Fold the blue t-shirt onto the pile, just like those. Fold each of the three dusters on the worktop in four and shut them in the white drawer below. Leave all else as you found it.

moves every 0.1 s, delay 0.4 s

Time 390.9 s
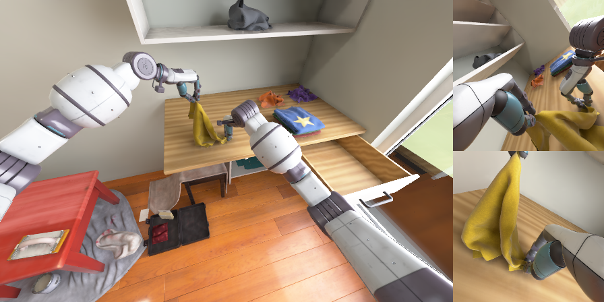C546 R504632405493600503481495598000t521550653i527566655m506560654e583619295 L465583418518592534423535447000t523459652i531441654m507443652e369569300 E500546

hold
R501492500
R501483500
R501473500
R500468500
R500462500502502500500
R500461500503505500500
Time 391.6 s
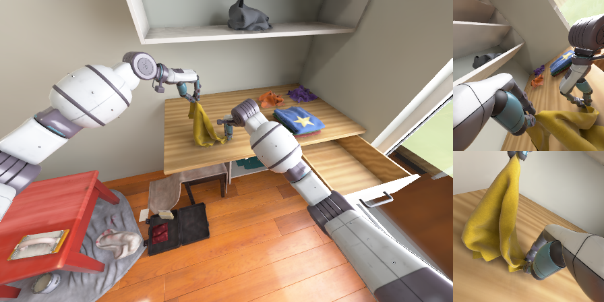C546 R505630405493600503481496598000t521550653i527566655m506560654e583619295 L465583418518592534423535447000t523459652i531441654m507443652e369569300 E500546

R501459501504506500500
R501458502504506501500e498485513
R501459502503506501500
R502460503503506500500
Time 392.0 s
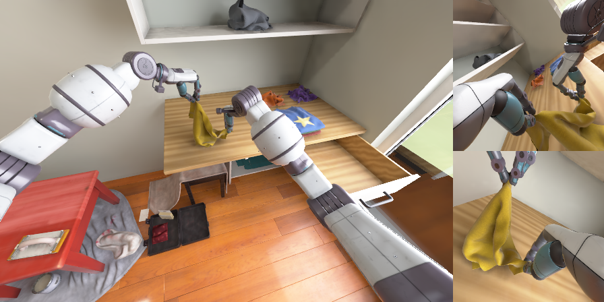C546 R505616405493600505483494598000t521550653i527566655m506560654e583615299 L465583418518592534423535447000t523459652i531441654m507443652e369569300 E500546

R502463504504506500500
R501465504504505500500
R501470504503504500500
R502475503502504500500
